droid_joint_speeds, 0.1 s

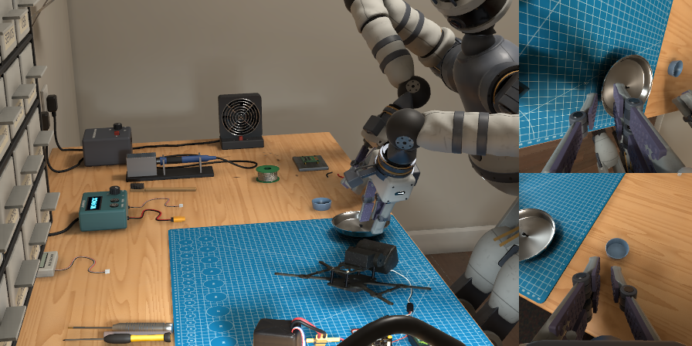R joints 155 -5 63 129 56 61 -55, 369 85 53, 64 28 -72, 41 -91 0, 14. L joints 157 85 52 109 -60 -74 -151, 379 314 55, 9 -51 -86, 15 -84 51, 20. Torso joints 348. Camera 752 1753 623, -11 -95 -31, -99 12 -3

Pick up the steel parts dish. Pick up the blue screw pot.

[0.02, 0.06, -0.06, -0.27, 0.10, -0.22, -0.29, 0.88, 0.00, -0.01, 0.00, -0.01, 0.00, 0.00, 0.00, 0.83, 0.000]
